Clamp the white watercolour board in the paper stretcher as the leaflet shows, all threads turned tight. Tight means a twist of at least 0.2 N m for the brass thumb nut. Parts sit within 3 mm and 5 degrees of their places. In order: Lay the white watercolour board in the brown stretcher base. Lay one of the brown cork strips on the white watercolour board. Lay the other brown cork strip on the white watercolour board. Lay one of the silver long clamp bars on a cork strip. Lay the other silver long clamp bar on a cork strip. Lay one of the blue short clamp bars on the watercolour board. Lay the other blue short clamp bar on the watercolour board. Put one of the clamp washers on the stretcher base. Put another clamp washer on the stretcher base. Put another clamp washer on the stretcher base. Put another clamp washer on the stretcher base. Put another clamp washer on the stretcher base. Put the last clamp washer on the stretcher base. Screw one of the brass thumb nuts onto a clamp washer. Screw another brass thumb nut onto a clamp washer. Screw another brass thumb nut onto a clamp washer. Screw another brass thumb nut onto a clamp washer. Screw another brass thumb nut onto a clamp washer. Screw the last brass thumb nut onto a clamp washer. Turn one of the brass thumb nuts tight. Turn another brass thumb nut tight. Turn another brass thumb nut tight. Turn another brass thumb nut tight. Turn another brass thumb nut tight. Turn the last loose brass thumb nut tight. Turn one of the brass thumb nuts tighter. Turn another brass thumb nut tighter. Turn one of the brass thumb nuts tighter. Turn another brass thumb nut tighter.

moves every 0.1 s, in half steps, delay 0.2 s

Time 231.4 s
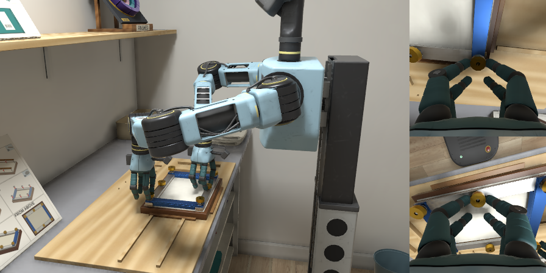C517 R498628547500600499458500409022t519481631i519520632m481518631r481482631e506548619 L452626526500600500487500401023t519520631i519481631m481481631r481519631e478558456

R517498515500630500500t500509497m500493498r500507498 L513498519500626500500t500488496i500517493m500510496r500490496e493488516
R522498513500640500500t500508498i500487496m500500501r500500501 L517498519500638500500t500487495i500519492m500507497r500493497e493486516
R524498509500642500500t500506498i500489496m500502501r500498501 L519498515500640500500i500520492m500507497r500493497
R524498503500642500500t500505498i500491497m500504501r500496501 L522498511500640500500i500519493m500505498r500494498
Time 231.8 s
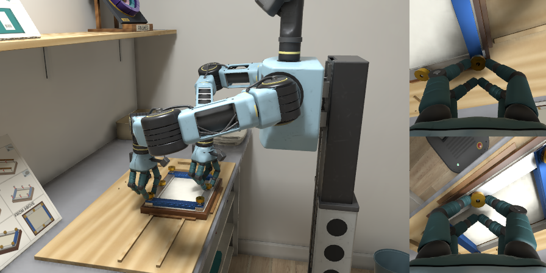C517 R499628549500600500421500439020t519483630i519519631m481507627r481494627e507550621 L453627528500600500444500417020t519519630i519482630m481494626r481507626e478557457

R524500499500644500500t500504499i500493498m500505502r500495502 L524498507500640500500t500488496i500518493r500495498
R524500495500644500500t500503500i500495499m500506502r500495502 L524498503500640500500
R522500491500644500500t500504499i500494498m500503501 L524498497500638500500t500489496i500517493m500503498r500497498
R519498487500644500500r500499500 L522498493500638500500t500490497i500516494m500503499r500497499
